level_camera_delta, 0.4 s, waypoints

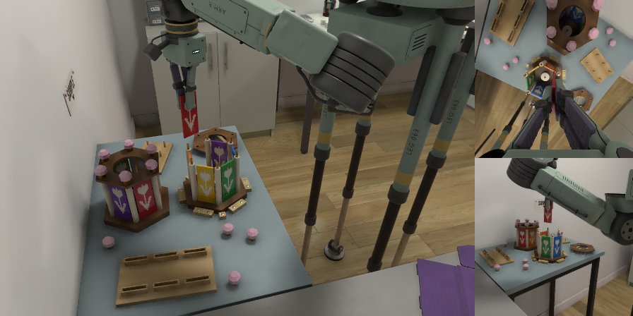R -111 355 708, -1 100 -1, -68 0 74, 3. Base. Camera 617, 0 59 81, 100 1 0

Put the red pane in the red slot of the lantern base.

R507519530501496499497 B500500500
